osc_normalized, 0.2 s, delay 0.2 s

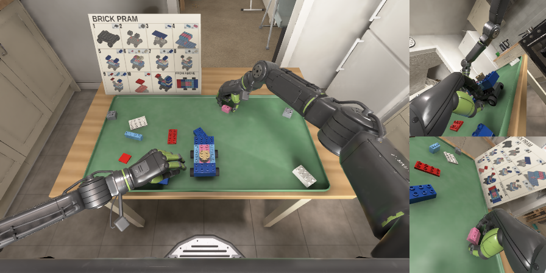R 637 -89 25, 0 0 -100, 53 85 0, 25, tips 15 19 125, 15 75 125, 6 44 74, -10 40 66, -21 39 60. L 347 79 60, 35 -60 -72, -37 62 -70, 11, tips 15 -34 125, 23 -60 125, 6 -60 126, -10 -40 66, -22 -39 59. Base. Head 0 55. Camera 95 1 594, 57 0 -82, 0 -100 0

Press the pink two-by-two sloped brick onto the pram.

[0.000, 0.000, 0.000, 0.000, 0.000, 0.000, 0.70, 0.001, 0.015, 0.000, 0.001, -0.019, 0.000, 0.000, 0.000, 0.000, 0.000, 0.000, 0.000, 0.000, 0.000, 0.000, 0.000, 0.000, 0.000, 0.000, 0.000, 0.000, 0.76, 0.000, 0.000, 0.000, 0.000, 0.000, 0.000, 0.000, 0.000, 0.000, 0.000, 0.000, 0.000, 0.000, 0.000, 0.000, 0.000, 0.000, 0.000, 0.000, 0.000]
